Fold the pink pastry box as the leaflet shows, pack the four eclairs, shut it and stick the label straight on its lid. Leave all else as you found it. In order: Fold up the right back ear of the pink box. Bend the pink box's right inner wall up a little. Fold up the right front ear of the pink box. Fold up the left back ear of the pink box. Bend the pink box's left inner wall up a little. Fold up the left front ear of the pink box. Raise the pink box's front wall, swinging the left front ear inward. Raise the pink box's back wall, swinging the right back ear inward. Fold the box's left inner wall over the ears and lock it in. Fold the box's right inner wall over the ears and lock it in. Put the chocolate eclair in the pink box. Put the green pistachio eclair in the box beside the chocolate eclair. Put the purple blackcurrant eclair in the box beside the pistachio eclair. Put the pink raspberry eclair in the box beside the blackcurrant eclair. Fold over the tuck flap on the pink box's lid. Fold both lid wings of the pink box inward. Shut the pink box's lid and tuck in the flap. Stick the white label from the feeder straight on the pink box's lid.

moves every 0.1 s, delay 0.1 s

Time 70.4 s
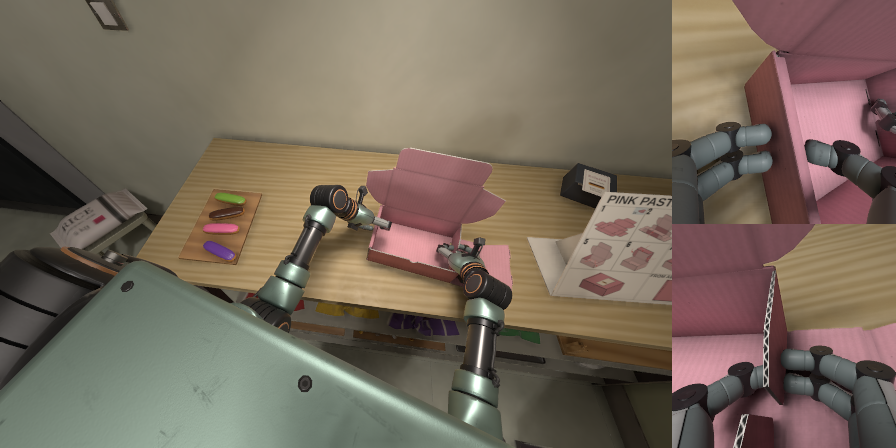C556 R588670344513559580597509477000t500490629i512505629m488506631e549630225 L530661358562577516572451451027t500525627i512480629m488481628e461628277

L500468489482502497500t500501502i500496501m500496502
L501471485481502497500t500505502i500494500m500493501
L505474484480503497500t500501500i500498500m500497500
L511484483480502498500t500505501i500495500m500494500
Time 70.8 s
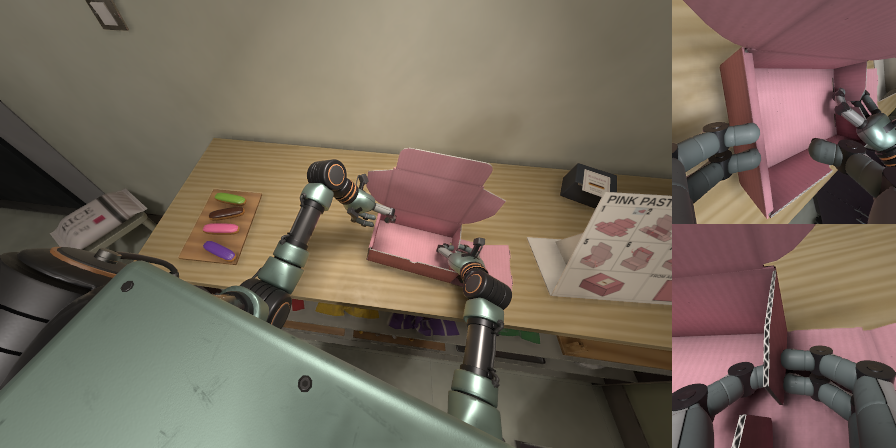C556 R588670344513559580597509477000t500490629i512505629m488506631e549630225 L531647352565575491569436465040t500529630i512472630m488472630e461625287

L516491483481501499500
L512496488488501500500t500503500
hold
L500501499499500500500
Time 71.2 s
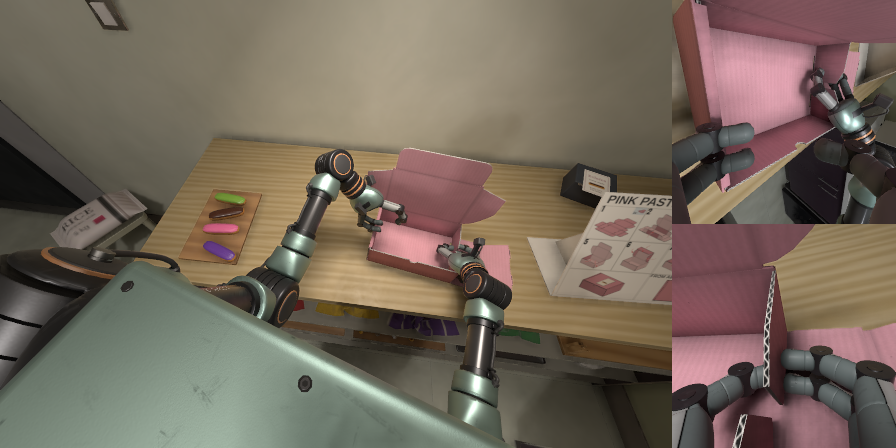C556 R588670344513559580597509477000t500490629i512505629m488506631e548630225 L535644347565572477568431476047t500533630i512469630m488469630e465623290

L500501500
hold
hold
R497508499501499500500t500509494i500493496m500492495 L500508497500498500500
